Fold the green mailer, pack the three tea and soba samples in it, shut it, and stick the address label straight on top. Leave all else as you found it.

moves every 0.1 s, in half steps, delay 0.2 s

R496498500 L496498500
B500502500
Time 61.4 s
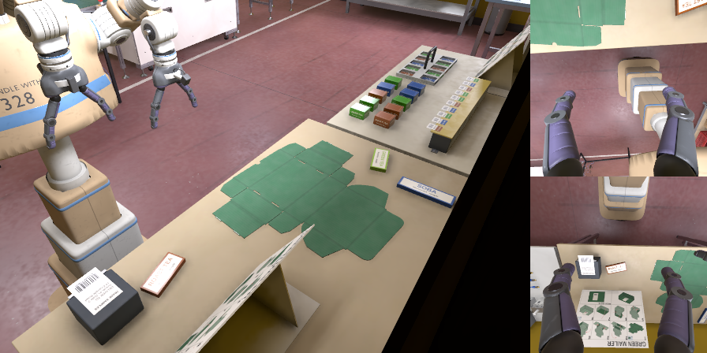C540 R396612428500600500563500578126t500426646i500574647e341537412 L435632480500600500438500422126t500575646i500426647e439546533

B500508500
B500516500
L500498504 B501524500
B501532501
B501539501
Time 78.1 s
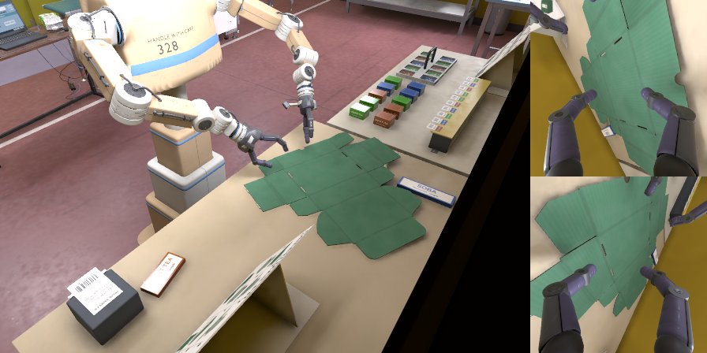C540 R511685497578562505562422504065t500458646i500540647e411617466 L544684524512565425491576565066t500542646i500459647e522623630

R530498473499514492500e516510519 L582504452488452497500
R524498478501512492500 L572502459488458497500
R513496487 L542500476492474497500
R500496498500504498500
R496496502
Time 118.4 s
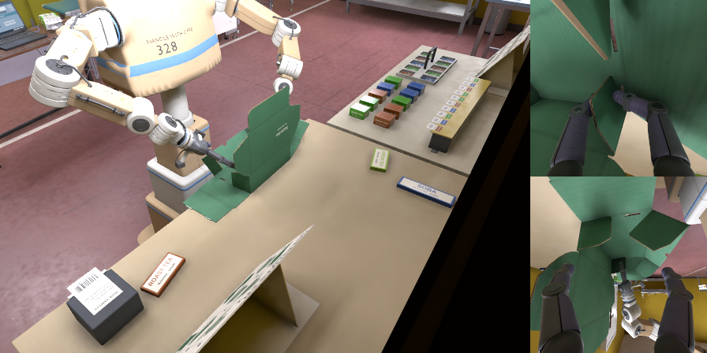C540 R462675484555568548435499576126t500425646i500574647e378593448 L512703531495593465565530570000t500499640i500488647e519620607

R485564465506484475500
R502584482499486470500
R512586497497490472500
R508550503496496484500
R503516506497500494500
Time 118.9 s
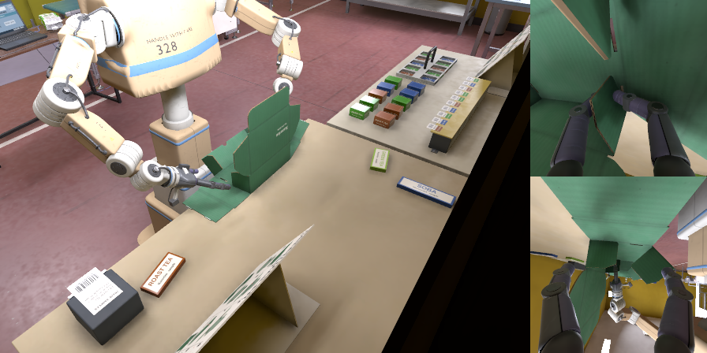C540 R456690472559554560424512564126t500425646i500574647e375607450 L512703531495593465565530570000t500499640i500488647e519620607

hold
hold
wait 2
R502496502
R504496504
hold
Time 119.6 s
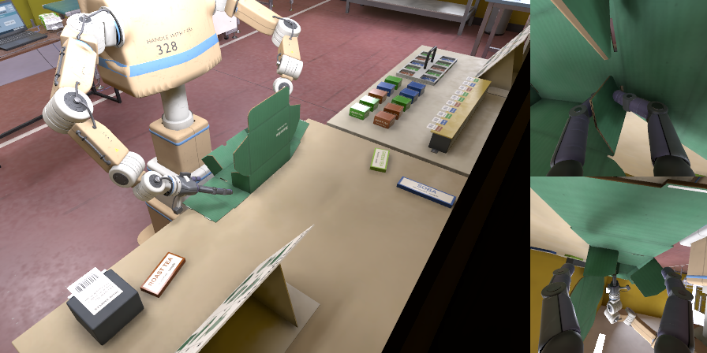C540 R457694472561551560424517563126t500425646i500574647e377614452 L512703531495593465565530570000t500499640i500488647e519620607

hold
R498498502
hold
Rt500497499i500503499
Rt500489494i500511494
Rt500480487i500521488
Rt500477483i500524485
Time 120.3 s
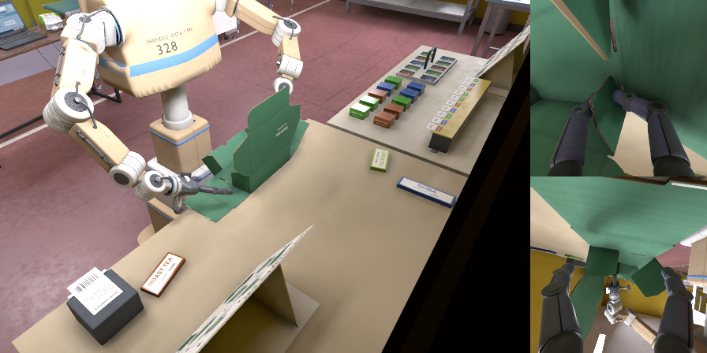C540 R457694472561551560424517563126t500424645i500575646e378614452 L512703531495593465565530570000t500499640i500488647e519620607

Rt500483486i500519487
Rt500492492i500510492
hold
hold
R521514528
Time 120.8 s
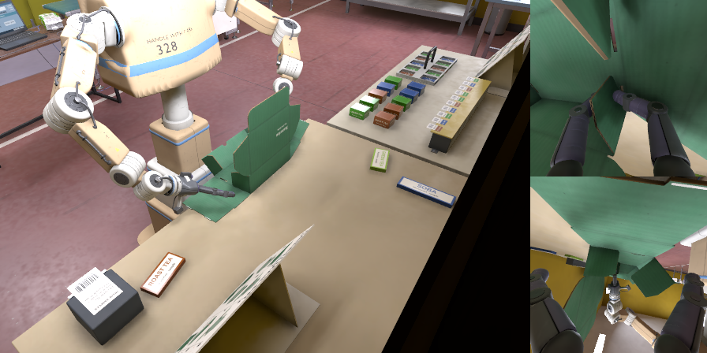C540 R457694472561551560424517563126t500399626i500602630e378614452 L512703531495593465565530570000t500499640i500488647e519620607

R541532554500498500500
R549538566502496502500
R544532560
R535518549
R526504540
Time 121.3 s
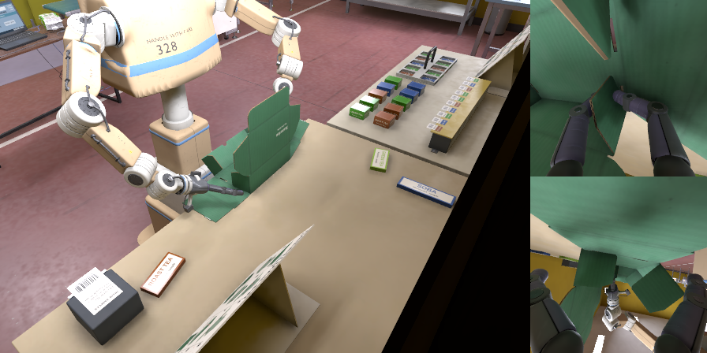C540 R465701483559551562422515561126t500399627i500602629e387621456 L512703531495593465565530570000t500499640i500488647e519620607

R521496534
R519496530
R514498519
hold
R504496504
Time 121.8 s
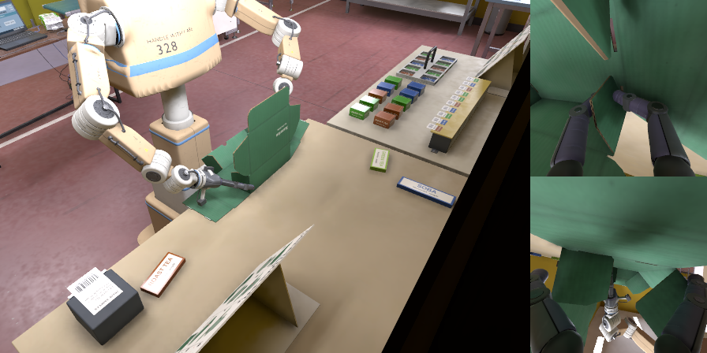C540 R471703491559551562423515561126t500399627i500604627e390623458 L512703531495593465565530570000t500499640i500488647e519620607

Ri500496503
Rt500506505
Rt500512510i500497502
R506494501t500512510
R506492499500504502500t500511509i500499501
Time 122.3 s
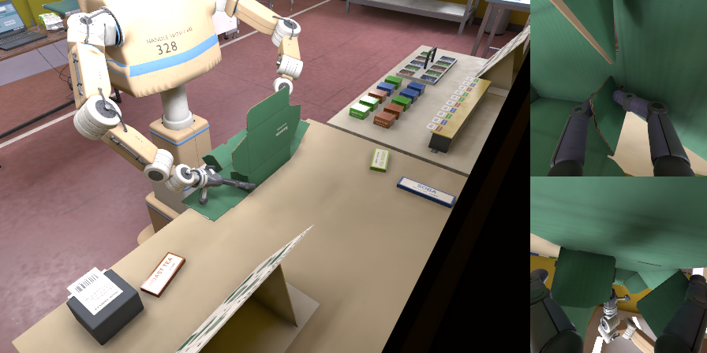C540 R472703492559551563422515561126t500402629i500604628e391623458 L512703531495594465565530570000t500499640i500488647e519620607

R506490499502502504500t500501500i500494505
R506488501505502506500t500505502i500484512
R506486501505502508500t500510504i500473517
R506486499505502508500t500515507i500473517 L497516506
R508486499505502506500t500514506i500475514
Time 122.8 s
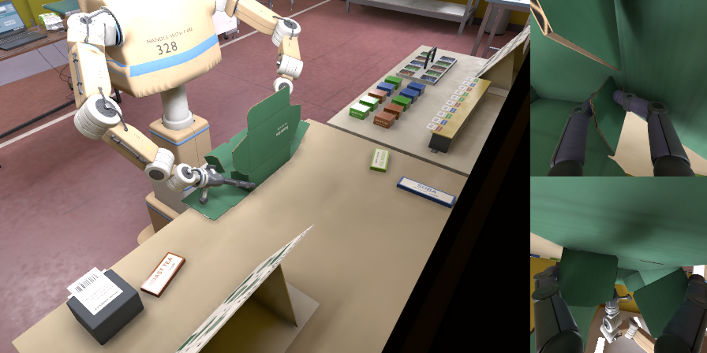C540 R472701491558552563422512561126t500410636i500603628e391622458 L512703531495593465565530570000t500499640i500488647e519620607

R508488499505504506500t500512506i500478512
R508490501505504506500t500511505i500478511
R506492501t500511505
R504494504502502504500t500512505i500478510
R504494504
